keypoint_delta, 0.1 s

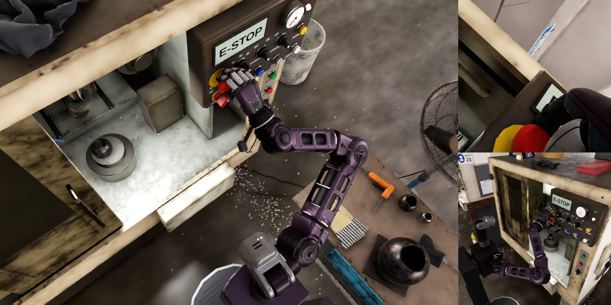R 26 717 537, -66 14 73, -14 -99 6, 27, tips 13 13 104, 17 52 104, 3 54 104, -10 52 103, -23 53 92. Camera 2289, 5 90 43, 100 -6 0

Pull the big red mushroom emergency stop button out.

R500499498499488501502512500t500507500i500504501m500503501r500503500l500504500
